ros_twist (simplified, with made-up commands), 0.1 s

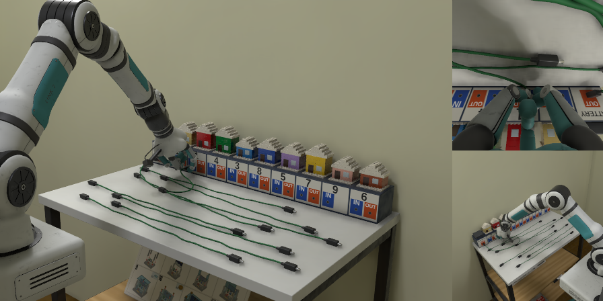R 753 208 28, 53 1 -85, 68 59 43, 21, tips 0 13 127, -13 10 110, 11 15 146, 14 -19 84, -18 -6 146. Base. Camera -357 -831 504, 76 60 -27, 62 -78 2

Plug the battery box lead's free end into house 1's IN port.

twist: {linear: {x: 0.000, y: 0.000, z: 0.000}, angular: {x: 0.00, y: 0.00, z: 0.00}}
gripper: {position: 0.021}
thumb: {thumb_x: 0.000, thumb_y: 0.001, thumb_z: -0.013}
index: {index_x: 0.000, index_y: 0.000, index_z: 0.000}
middle: {middle_x: 0.000, middle_y: 0.000, middle_z: 0.000}
ring: {ring_x: 0.000, ring_y: 0.000, ring_z: 0.000}
little: {little_x: 0.000, little_y: 0.000, little_z: 0.000}
cmd_vel: {linear: {x: 0.000, y: 0.000}, angular: {z: 0.00}}
